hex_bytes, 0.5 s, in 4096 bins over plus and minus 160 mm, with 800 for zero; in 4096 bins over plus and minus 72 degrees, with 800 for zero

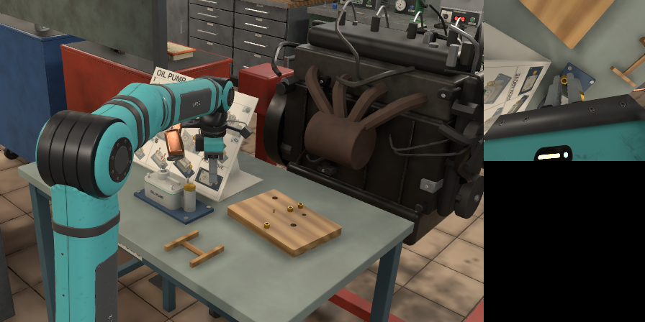R -51 645 1282, 0 100 0, 6 0 -100, 12. Camera 1583, 2 42 91, 100 -4 0

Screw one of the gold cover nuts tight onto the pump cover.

5AD6817DD7F57FC297FFF
